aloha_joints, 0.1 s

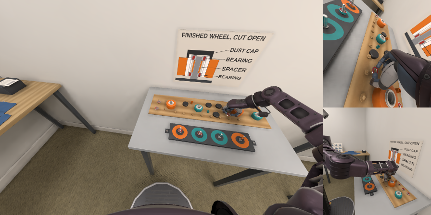R joints 65 67 -73 69 118 -65 -69, 502 -372 880, 0 0 -100, 50 86 0, 9, tips 14 23 91, 15 52 92, 6 37 58, -8 33 52, -18 33 47. Torso joints 642. Base. Camera 130 -3 1361, 66 1 -75, 1 -100 0
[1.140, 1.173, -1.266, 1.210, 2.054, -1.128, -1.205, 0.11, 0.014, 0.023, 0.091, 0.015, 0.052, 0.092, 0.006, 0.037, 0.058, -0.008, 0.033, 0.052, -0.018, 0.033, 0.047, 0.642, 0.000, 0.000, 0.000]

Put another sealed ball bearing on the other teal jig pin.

[1.158, 1.287, -1.257, 1.442, 2.017, -1.092, -1.039, 0.00, 0.014, 0.027, 0.089, 0.016, 0.046, 0.090, 0.006, 0.037, 0.055, -0.008, 0.033, 0.050, -0.018, 0.033, 0.046, 0.642, 0.000, 0.000, 0.000]
